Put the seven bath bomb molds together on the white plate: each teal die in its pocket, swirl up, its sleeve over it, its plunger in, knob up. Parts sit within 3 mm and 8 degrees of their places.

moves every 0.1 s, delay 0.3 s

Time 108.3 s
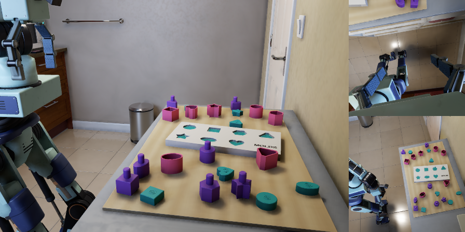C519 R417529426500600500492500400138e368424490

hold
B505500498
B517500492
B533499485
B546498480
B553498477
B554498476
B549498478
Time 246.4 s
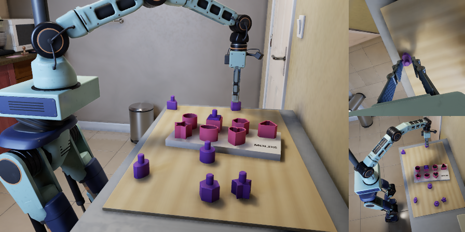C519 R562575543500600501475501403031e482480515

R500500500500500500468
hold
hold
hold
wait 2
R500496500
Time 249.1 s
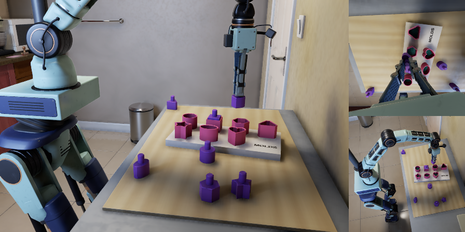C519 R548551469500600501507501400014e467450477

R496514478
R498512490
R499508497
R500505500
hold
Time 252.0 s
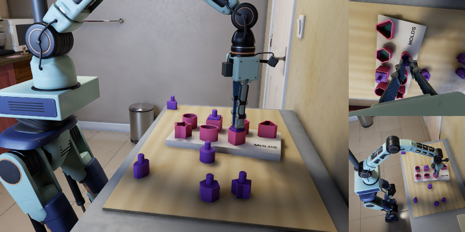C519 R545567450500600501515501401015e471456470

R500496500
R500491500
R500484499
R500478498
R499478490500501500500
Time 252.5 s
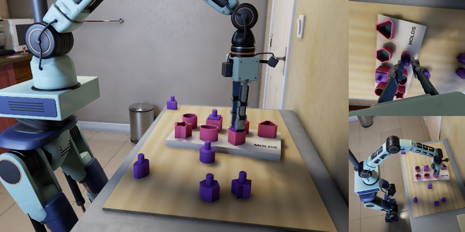C519 R545567450500600501515501401026e470455470

R497482478500503500500
R495489465500505500500
R494494456500507500500
R493498450500508500506
R493500449500508500500
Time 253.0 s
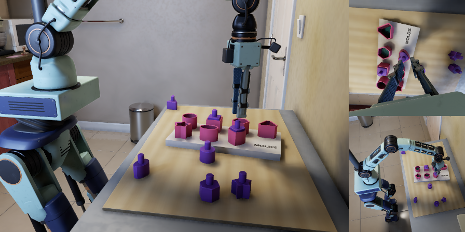C519 R544557443501600500512500401026e467452467

R492501450500508500500
R492501449500509500500
R492503449500509500500
R493506450499508500500
R494512456499507500500
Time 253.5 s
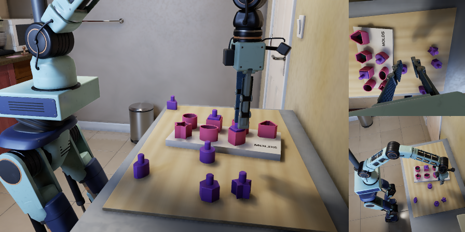C519 R540556416501600501497501400032e467458455

R495519463499506500500
R496522473500505500500
R499519486
R500513496499501499500
R500508501
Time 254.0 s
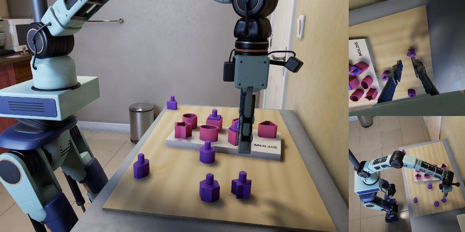C519 R536562392500600501484501401032e470469443

R500503501
R500501500
R500501500
hold
hold
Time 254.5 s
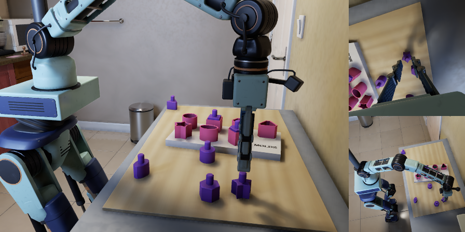C519 R536567390501600500482500402032e470470442

hold
R500506500
R500512500
R500516500
R500516500
R500513500
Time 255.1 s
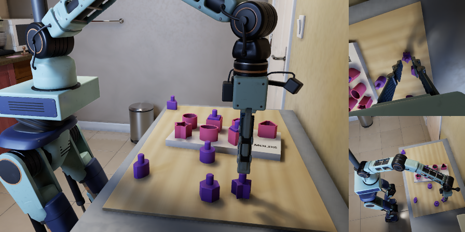C519 R536570391501600500482500402032e471471442

R501507500
R500502500
hold
hold
hold
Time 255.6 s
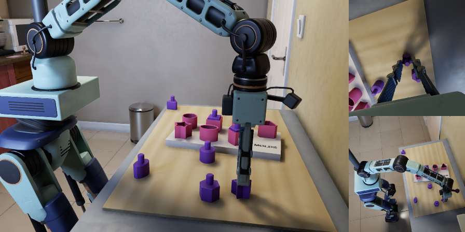C519 R536576390501600500482500402032e472474441

R500500500500500500468
hold
hold
hold
hold
hold
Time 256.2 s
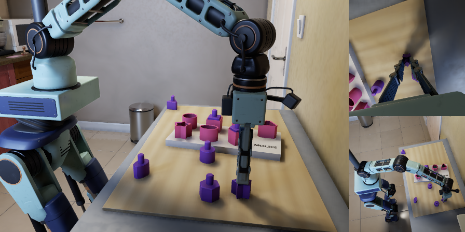C519 R536576391501600500482500402015e472474441

R500496500
R500490500
R499480502500501500500
R497470507500502500500
R493464516500503500500
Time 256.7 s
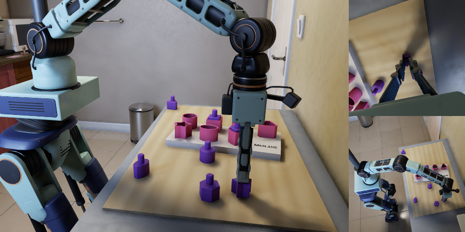C519 R536574391501600500482500402014e471473441

R489463526500505501500
R485469536500505501500
R482476543501505501500
R480485545501505501500
R480491546501506501500
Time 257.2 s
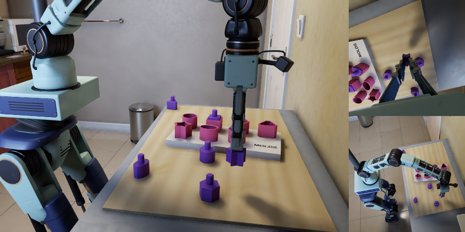C519 R532556402501600500475500403014e464457451

R480495547500506500500
R479497548500505500500
R479499548501505501500
R479500549501505501500
R480500548501505501500
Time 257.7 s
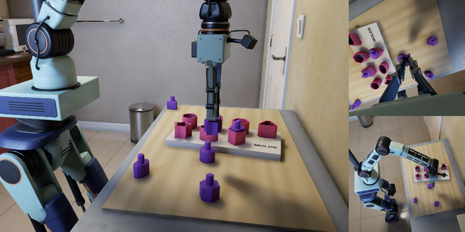C519 R522551424501600499466500406014e455443464

R479500549501505500500
R480503546501505500500
R483507541500504501500
R487511531500503501500
R493514518
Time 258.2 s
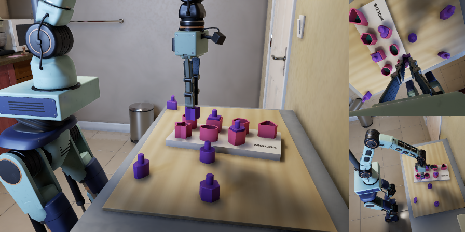C519 R510552453501600500457500410014e441432478

R497512507
R499508502501500500500
R500504500
R500502500
hold
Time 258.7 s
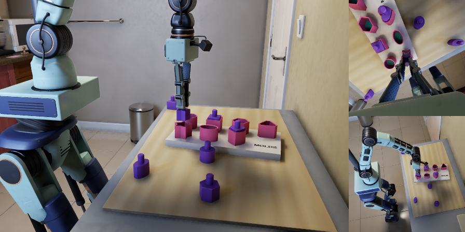C519 R506558463500600500454500411014e440432481

hold
hold
R500503499
R500505499
R500506500
R500505500
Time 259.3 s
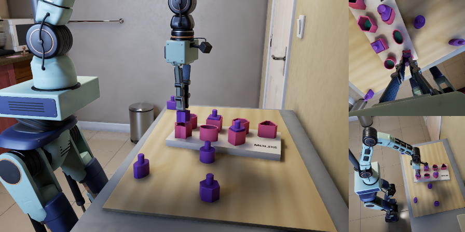C519 R506559463501600500454500411014e441432480

R500505500
R500505500
R500508500
R500511500
R500512500
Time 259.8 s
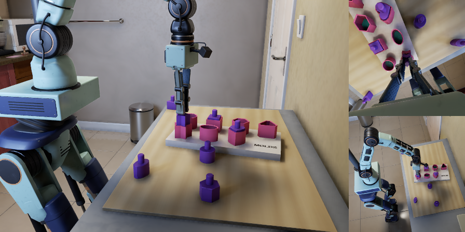C519 R506562463500600500454500411014e442433480

R500511500
R500508500
R499505500
hold
R500501500
